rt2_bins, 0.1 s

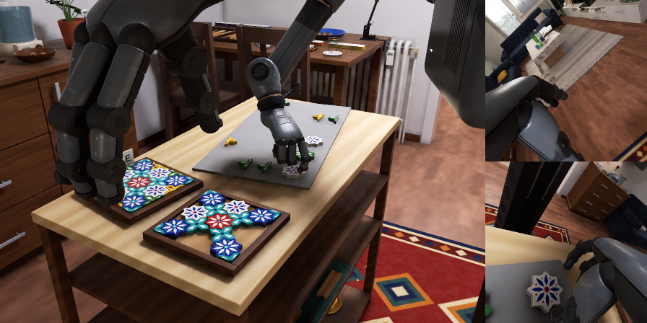R 371 -225 819, 0 0 -100, -55 83 1, 37, tips 17 10 114, 27 83 115, 6 44 75, -13 40 67. L 428 443 1162, 0 1 -100, -49 -87 0, 96, tips 17 13 122, 29 -106 123, 6 -107 125, -18 -107 121. Base. Camera 315 716 1285, 16 -89 -44, -99 -17 -1

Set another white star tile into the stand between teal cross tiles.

0 127 125 126 128 128 128 155 128 128 128 128 128 128 128 128 128 128 128 128 128 128 128 128 128 128 0 128 128 128 128 128 128 128 128 128 128 128 128 128 128 128
